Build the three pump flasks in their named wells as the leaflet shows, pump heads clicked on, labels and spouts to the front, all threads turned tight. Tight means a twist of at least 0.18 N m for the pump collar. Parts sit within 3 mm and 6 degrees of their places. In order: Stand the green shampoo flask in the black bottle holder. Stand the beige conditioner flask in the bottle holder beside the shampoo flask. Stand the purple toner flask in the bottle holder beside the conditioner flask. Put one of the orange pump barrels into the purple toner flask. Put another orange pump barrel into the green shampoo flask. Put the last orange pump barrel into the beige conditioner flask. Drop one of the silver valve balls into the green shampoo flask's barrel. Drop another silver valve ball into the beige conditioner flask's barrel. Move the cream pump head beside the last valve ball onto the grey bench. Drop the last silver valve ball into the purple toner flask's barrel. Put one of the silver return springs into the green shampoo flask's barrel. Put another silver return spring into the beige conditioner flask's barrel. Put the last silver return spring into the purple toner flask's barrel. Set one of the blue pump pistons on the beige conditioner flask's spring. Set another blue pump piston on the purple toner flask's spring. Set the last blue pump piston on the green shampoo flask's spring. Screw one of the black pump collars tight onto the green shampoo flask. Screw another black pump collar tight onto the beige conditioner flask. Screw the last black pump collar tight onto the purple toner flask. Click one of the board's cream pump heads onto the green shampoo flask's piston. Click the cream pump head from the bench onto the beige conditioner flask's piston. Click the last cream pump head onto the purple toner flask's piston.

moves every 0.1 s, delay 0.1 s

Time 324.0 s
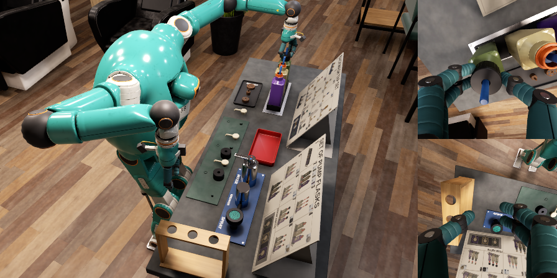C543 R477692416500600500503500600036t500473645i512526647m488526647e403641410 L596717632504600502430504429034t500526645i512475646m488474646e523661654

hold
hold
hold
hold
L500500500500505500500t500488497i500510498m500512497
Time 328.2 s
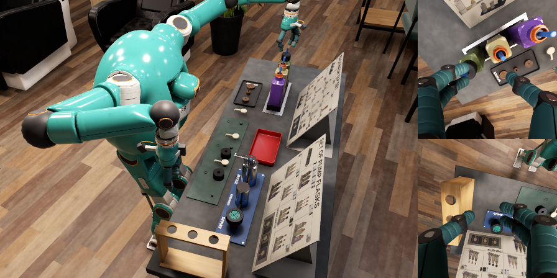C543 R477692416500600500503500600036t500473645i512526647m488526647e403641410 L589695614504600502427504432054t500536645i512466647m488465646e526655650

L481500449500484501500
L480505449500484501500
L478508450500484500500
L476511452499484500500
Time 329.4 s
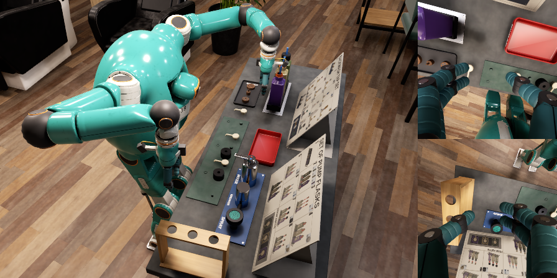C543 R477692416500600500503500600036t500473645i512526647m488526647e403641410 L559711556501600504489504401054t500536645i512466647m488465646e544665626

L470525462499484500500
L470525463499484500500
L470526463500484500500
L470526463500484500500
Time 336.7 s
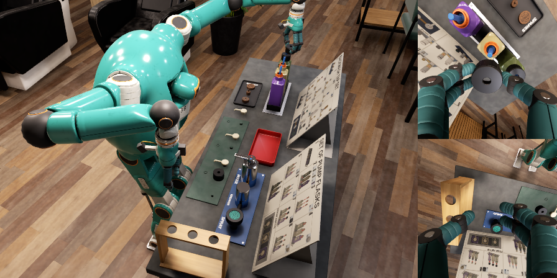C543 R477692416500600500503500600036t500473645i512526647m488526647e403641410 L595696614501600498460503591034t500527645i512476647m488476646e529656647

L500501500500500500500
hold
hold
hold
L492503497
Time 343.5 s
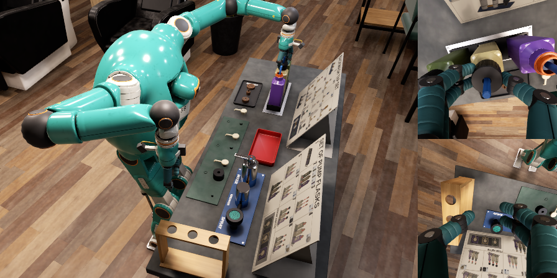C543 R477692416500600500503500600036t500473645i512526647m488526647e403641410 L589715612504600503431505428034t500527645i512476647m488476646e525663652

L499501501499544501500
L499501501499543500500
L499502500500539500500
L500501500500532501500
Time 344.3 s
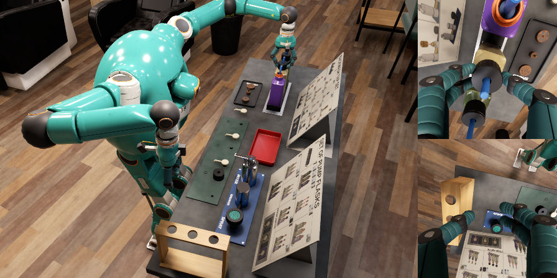C543 R477692416500600500503500600036t500473645i512526647m488526647e403641410 L589715612504600499401504510033t500527645i512476647m488476646e524664653

Lt500492498i500507499m500506499
Lt500501500i500499500m500499500
Lt500502500i500498500m500498500
Lt500503500i500497500m500497500
Lt500503500i500497500m500497500
Lt500505500i500494500m500494500
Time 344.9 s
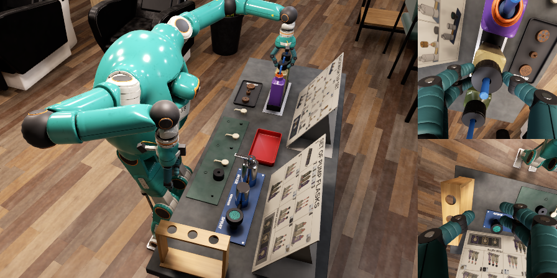C543 R477692416500600500503500600036t500473645i512526647m488526647e403641410 L589716612504600499401504511039t500529645i512473647m488474646e524664653

Lt500503500i500495500
Li500497500m500497500
L500500500
hold
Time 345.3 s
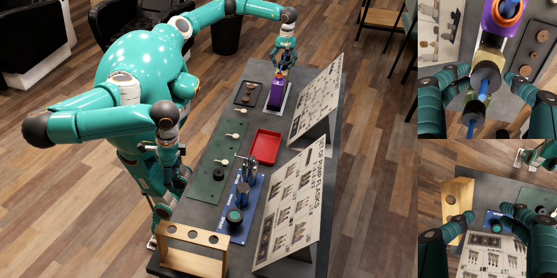C543 R477692416500600500503500600036t500473645i512526647m488526647e403641410 L589716612504600499401504510048t500533645i512468647m488468647e524664653

L500500500500492500500
L500500500500480500500
L500500500500468500500
L500500499500459500500
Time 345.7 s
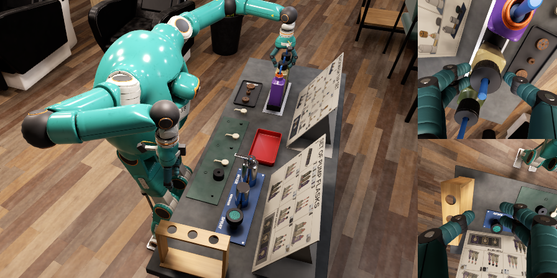C543 R477692416500600500503500600036t500473645i512526647m488526647e403641410 L589716612504600500402504482048t500533645i512468647m488468647e524664653

L500500499500453500500
L501500499500449500500
L501500500500447500500
L501501500500447500500
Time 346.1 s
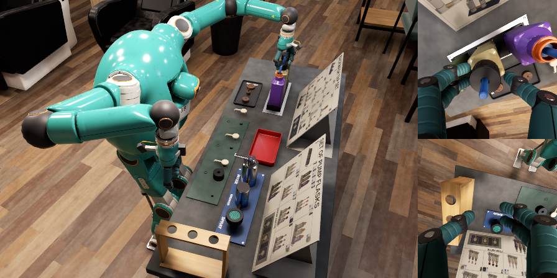C543 R477692416500600500503500600036t500473645i512526647m488526647e403641410 L589716612503600502441504419048t500533645i512468647m488468647e525664652

L501501500500447500500
L501500500500447500500
L501500500500447500500
L500500500501447500500
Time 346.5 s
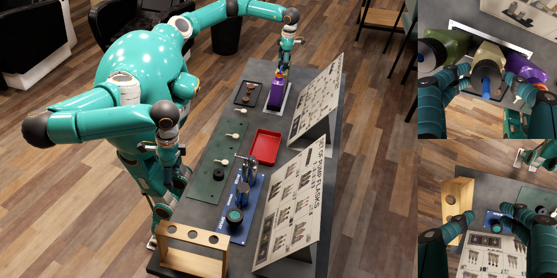C543 R477692416500600500503500600036t500473645i512526647m488526647e403641410 L589716612500600504518503402048t500533645i512468647m488468647e527665651

L500500501501447500500
L501500501500447500500
L501500501500447500500
L500500501500447500500
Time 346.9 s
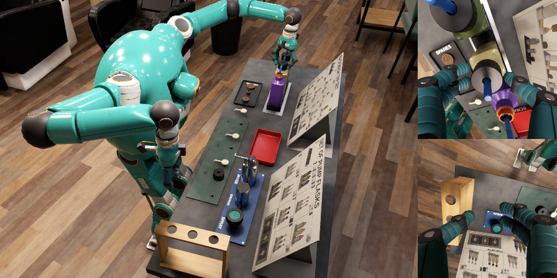C543 R477692416500600500503500600036t500473645i512526647m488526647e403641410 L589716612497600503584504446048t500533645i512468647m488468647e528665650

L500500500500447500500e499496501
L500500501500447500500
L500500501501447500500
L500500501501447500500
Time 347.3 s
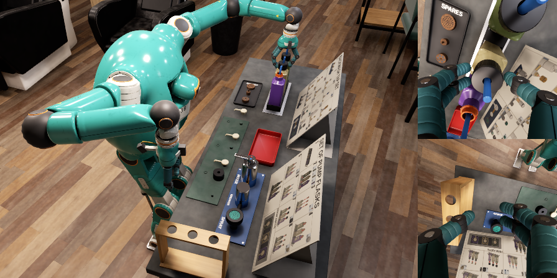C543 R477692416500600500503500600036t500473645i512526647m488526647e403641410 L589716612496600500597504523048t500533645i512468647m488468647e527664650

L499500501500447500500
L499500501500447499500
L499500500500447500500
L499500500500447500500
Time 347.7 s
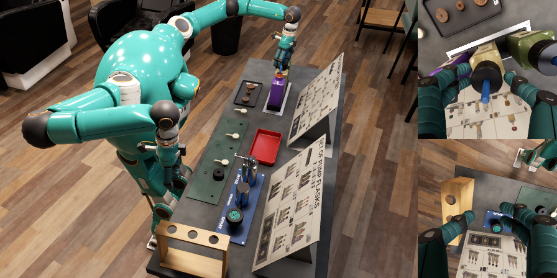C543 R477692416500600500503500600036t500473645i512526647m488526647e403641410 L589716613498600498559503581048t500533645i512468647m488468647e526664651

L500500500500449500500
L499500500500451500500
L499500500500458500500
L500500500500468500500
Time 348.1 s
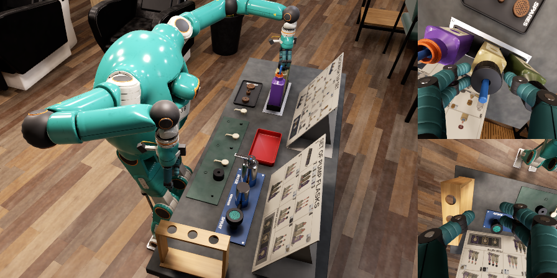C543 R477692416500600500503500600036t500473645i512526647m488526647e403641410 L589716613500600497480503598048t500533645i512468647m488468647e525663653

L500500500500480500500
hold
hold
L500500500500500500500t500499500i500502500m500502500
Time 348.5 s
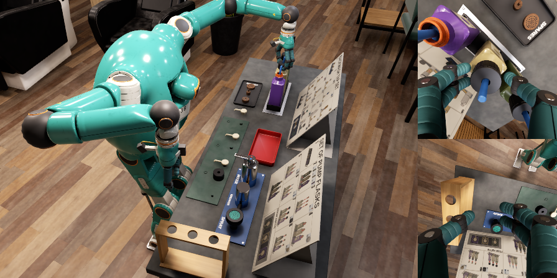C543 R477692416500600500503500600036t500473645i512526647m488526647e403641410 L589716613501600497463503593047t500533645i512468647m488468647e524663653

Lt500495500i500506500m500505500
hold
Lt500496500i500506500m500505500
Lt500496500i500506500m500505500
Lt500496500i500506500m500505500
L500501500t500498500i500502500m500501500
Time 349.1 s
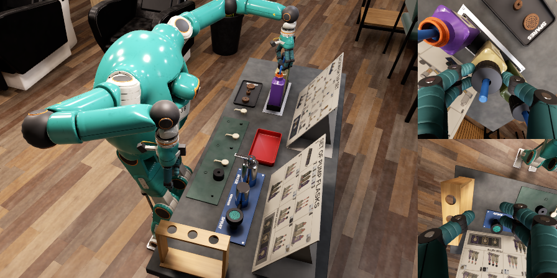C543 R477692416500600500503500600036t500473645i512526647m488526647e403641410 L589716613501600497463504593036t500528646i512476647m488474647e524663653

L500502500t500491497i500507497m500506498
L500503500t500483494i500512495m500512496
Lt500480493i500515495m500515495
Lt500482494
Lt500482494i500515496m500515496
hold
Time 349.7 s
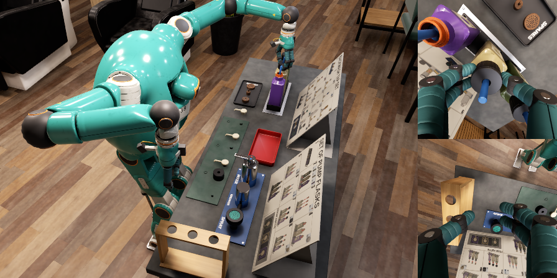C543 R477692416500600500503500600036t500473645i512526647m488526647e403641410 L589716612501600497463504593033t500526645i512476646m488475646e525663653

L500502500500508500500
L500502500500519500500
L500501501500529500500
L500501500500538500500
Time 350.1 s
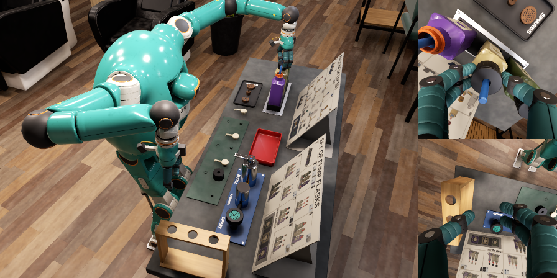C543 R477692416500600500503500600036t500473645i512526647m488526647e403641410 L589716613500600496488504599033t500526645i512476646m488475646e525663653

L501502500500543501500
L501501500500544501500
L500501500500544500500
L501501500500544500500
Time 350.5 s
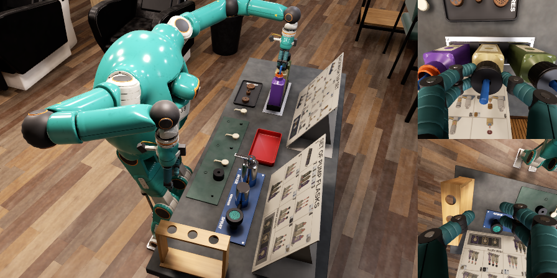C543 R477692416500600500503500600036t500473645i512526647m488526647e403641410 L589716613498600498551503586033t500526645i512477646m488475646e526664652

L501501500500544500500
L500502499500544500500
L500501499500544500500
L500501499500544500500
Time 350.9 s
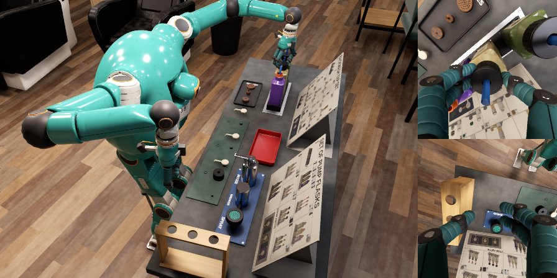C543 R477692416500600500503500600036t500473645i512526647m488526647e403641410 L589716613497600500593503536033t500526645i512477646m488475646e527665651

L501501499500544500500
L500501499500544500500
L500501499500544501500
L500502499500544501500
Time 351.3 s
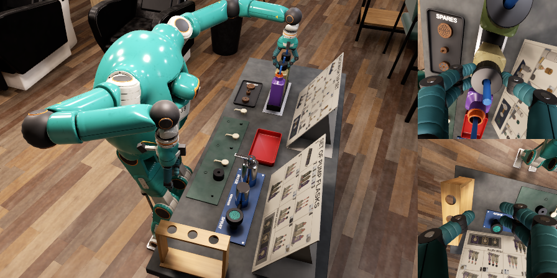C543 R477692416500600500503500600036t500473645i512526647m488526647e403641410 L589716612497600502595504470033t500526645i512477646m488475646e528666650

L500501499500544500500
L499501499499544500500
L499501500500544500500
L499501500500544500500
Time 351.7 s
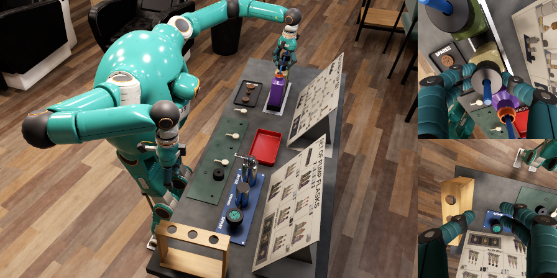C543 R477692416500600500503500600036t500473645i512526647m488526647e403641410 L589716612499600504556504417033t500526645i512477646m488475646e527666650

L499502499500544500500
L499502499500543500500
L499501500500543501500
L500501500500542501500
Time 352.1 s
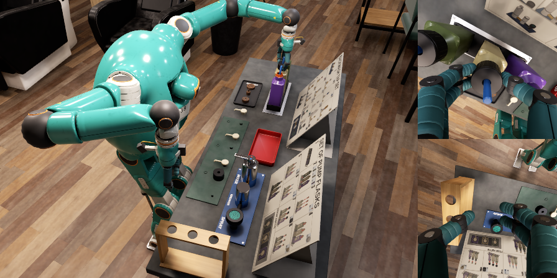C543 R477692416500600500503500600036t500473645i512526647m488526647e403641410 L589717612501600504493504400033t500526645i512477646m488475646e527665651

L500502500500539500500
L499501500500531500500
L499501500499523500500
L500502500499518500500
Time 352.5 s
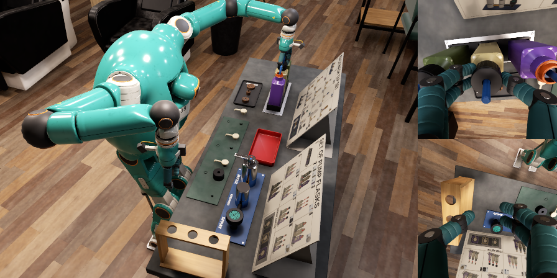C543 R477692416500600500503500600036t500473645i512526647m488526647e403641410 L589717612503600503447504415033t500526645i512477646m488475646e526665652

L500501500500515500500
L499501500500514500500
L499501500500513500500
L500501500500513501500
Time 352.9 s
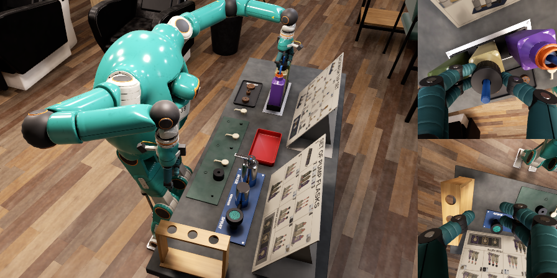C543 R477692416500600500503500600036t500473645i512526647m488526647e403641410 L589717612504600502430504429033t500526645i512477646m488475646e525665653

L500502500500513501500
L499501500500513500500
L499501500500514500500
L500502500500514500500
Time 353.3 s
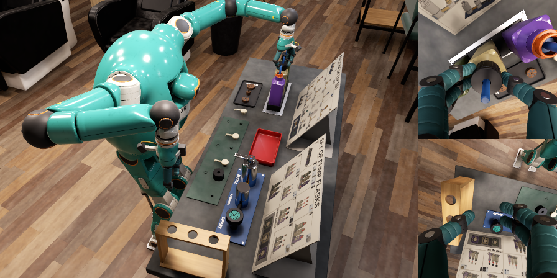C543 R477692416500600500503500600036t500473645i512526647m488526647e403641410 L589717612504600502418504443033t500526645i512476646m488475646e525665653

L500502500500512500500
L500500500500498500500
hold
hold
